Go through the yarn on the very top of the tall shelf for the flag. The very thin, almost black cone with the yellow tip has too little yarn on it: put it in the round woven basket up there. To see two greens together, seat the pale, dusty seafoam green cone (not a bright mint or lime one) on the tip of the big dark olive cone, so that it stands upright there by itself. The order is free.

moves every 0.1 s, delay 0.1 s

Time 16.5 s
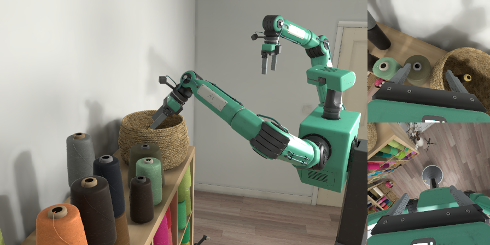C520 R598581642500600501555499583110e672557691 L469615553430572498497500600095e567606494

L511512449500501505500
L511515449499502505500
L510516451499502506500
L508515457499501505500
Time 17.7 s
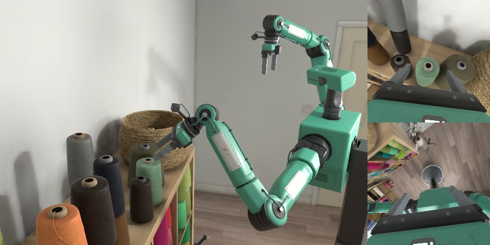C520 R598581642500600501555499584110e672557692 L475626515421561500501500600095e567664482

L499504501
L496508500500499500500
L492514499500497500500
L489519499500497500500
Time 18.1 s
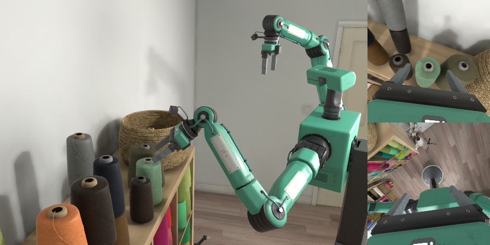C520 R598581642500600501555499583110e672557691 L473629515421561500500500600095e567665482

L487523499500497500500
L486525499500497500500
L489521499500497500500
L493516500
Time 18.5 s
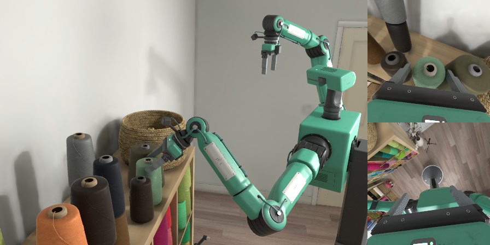C520 R598581642500600501555499583110e672557691 L466640515422562496495500600095e567669483

L497510501
L500506501
L502502500
L502500500
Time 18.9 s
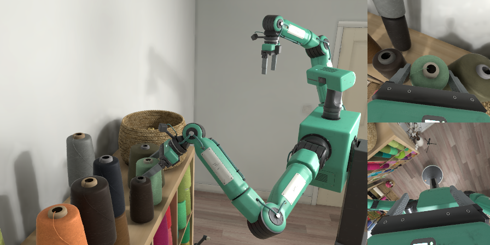C520 R598581642500600501555499583110e672557691 L464644515422562495494500600095e568672483

hold
hold
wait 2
L502498500500500501493
hold
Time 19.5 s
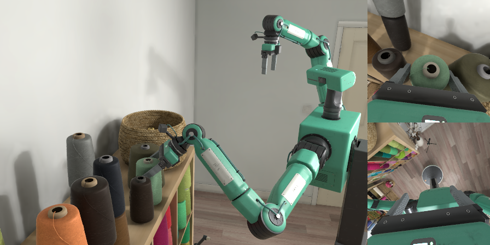C520 R598581642500600501555499583110e672557691 L464645515422562495494500600095e568673483

hold
L502498501500500500493
hold
L503499501500500500493
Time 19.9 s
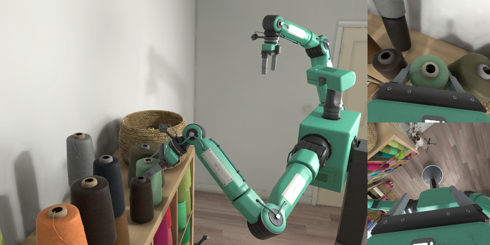C520 R598581642500600501555499583110e672557691 L464644515421561495494500600085e568673483

hold
L502498500501500500493
hold
hold
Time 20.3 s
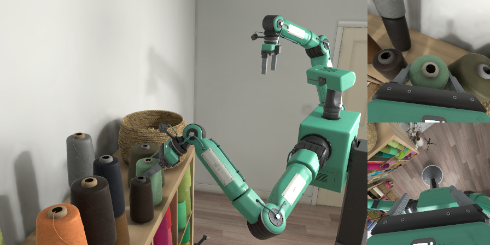C520 R598581642500600501555499584110e672557691 L464644515421561495494500600085e568673483

L503499501500500500500
hold
hold
hold
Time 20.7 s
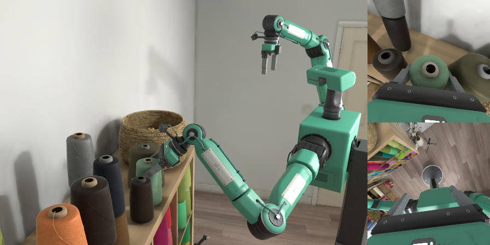C520 R598581642500600501555499583110e672557691 L464644515421561495494500600085e568673483

L502491500
L502482500
L503470500
L504461501
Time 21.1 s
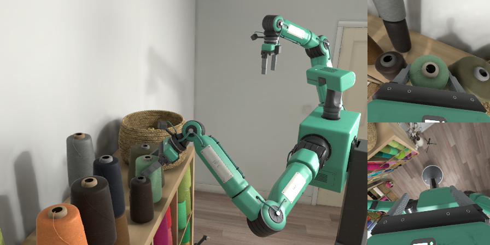C520 R598581642500600501555499583110e672557691 L464640515422562495494500600085e567670483

L504451501
L504444500
L504441500
L503444502
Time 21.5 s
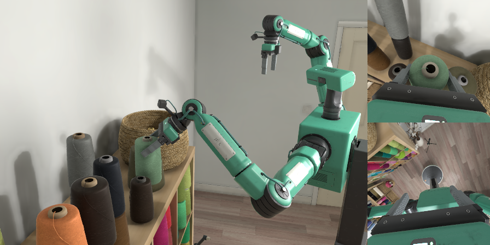C520 R598581642500600501555499584110e672557692 L464621515422562495494500600085e568649480

L501451509
L499459518
L497468528
L495477536
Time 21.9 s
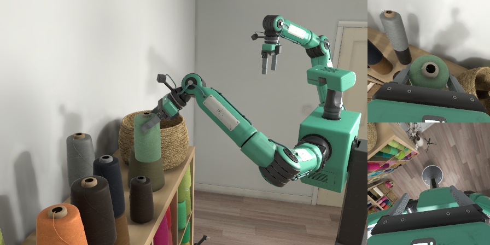C520 R598581642500600501555499584110e672557692 L464601519421562495494500600085e573622482

L494489542e492471520
L494498544
L494503539
L496502531
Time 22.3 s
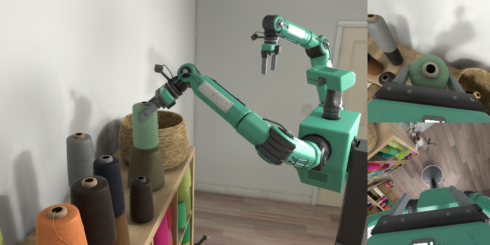C520 R598581642500600501555499583110e672557691 L460598537421561495494500600085e571608490

L499502521
L501502513
hold
hold
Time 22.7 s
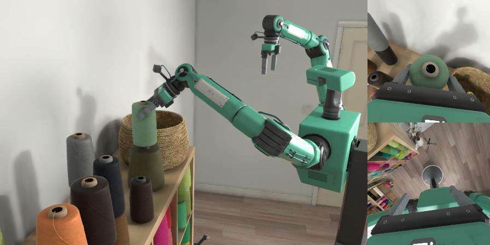C520 R598581642500600501555499584110e672557691 L458600545421561495494500600085e569604494

hold
L503498501
hold
L503498502
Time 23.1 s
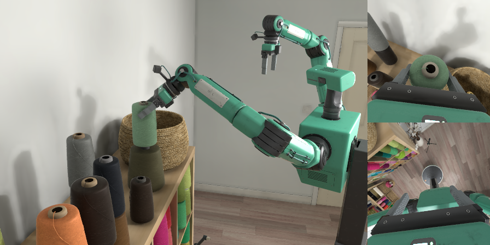C520 R598581642500600501555499583110e672557691 L458601545421561495494500600085e569604494

L502499502
L502501501
L502503501
L503506501
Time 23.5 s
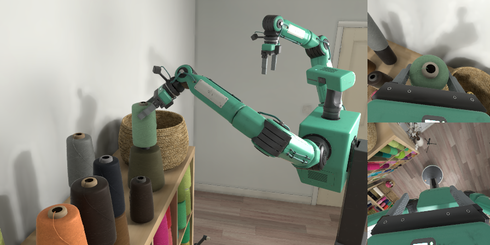C520 R598581642500600501555499583110e672557691 L458602545421561495494500600085e569604495

L503507501
L503506500
L503504501
L503503501
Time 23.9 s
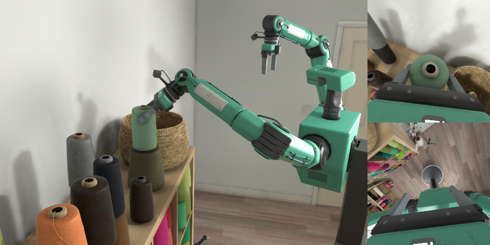C520 R598581642500600501555499584110e672557691 L458605545421561495494500600085e568606493

hold
hold
hold
L501502500500500499525
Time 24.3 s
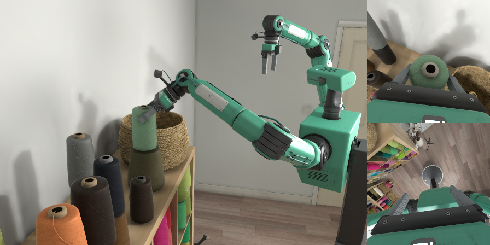C520 R598581642500600501555500583110e672557691 L458605546420560495494500600085e568606493

L502499500
L502498500
hold
hold
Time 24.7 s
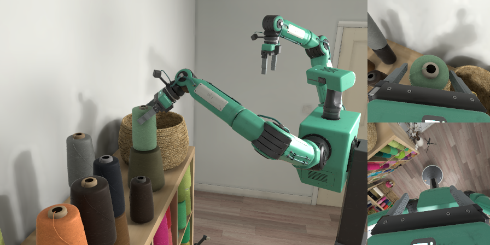C520 R598581642500600501555499583110e672557691 L458605545421561495494500600110e568606493

hold
hold
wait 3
L502499500
L501499500
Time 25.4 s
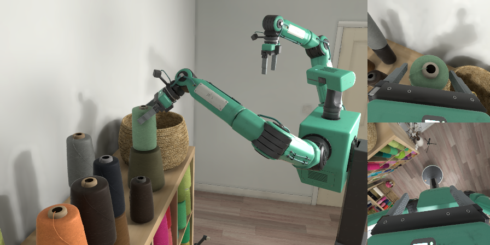C520 R598581642500600501555499583110e672557691 L458605546421561495494500600110e568606493

hold
hold
hold
L510496501
L518493502
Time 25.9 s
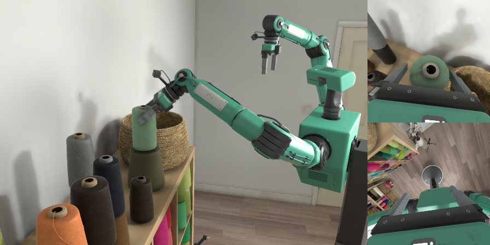C520 R598581642500600501555499583110e672557691 L458605545421561495494500600110e568606494

L527490502
L535488502
L544485503500500501500
L550483504500500502500
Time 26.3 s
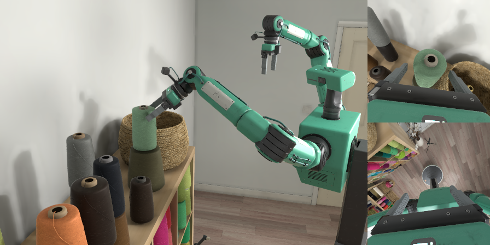C520 R598581642500600501555499583110e672557691 L467601546421561495494500600110e572607490

L546484504500500503500
L538486504500500504500e506510491
L529489503499499505500
L520492502499499505500
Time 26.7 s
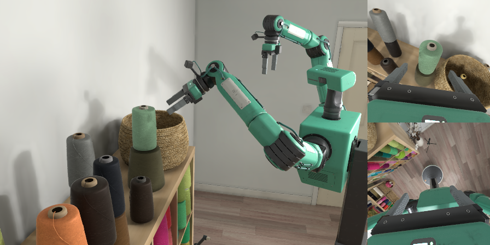C520 R598581642500600501555500583110e672557691 L486595547418557495494500600110e576611484

L511495501500500503500
L505498501
hold
hold
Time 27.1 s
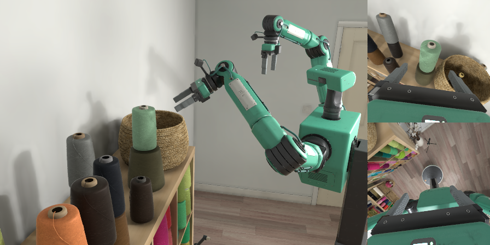C520 R598581642500600501555499583110e672557691 L491593547415553495494500600110e577613483

hold
hold
hold
hold
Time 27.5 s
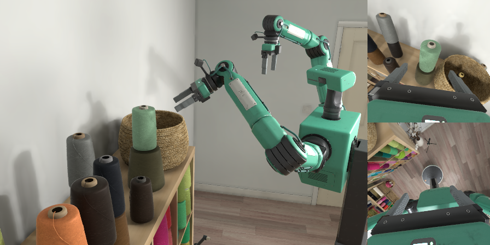C520 R598581642500600501555499584110e672557691 L491593548415553495494500600110e577613483

hold
hold
hold
hold
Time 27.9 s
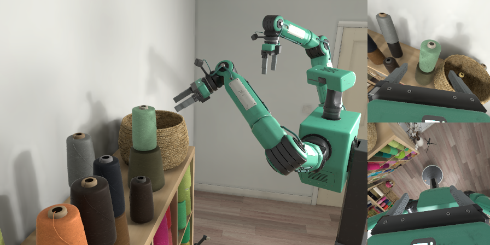C520 R598581642500600501555499584110e672557691 L491593547415553495494500600110e577613483

done
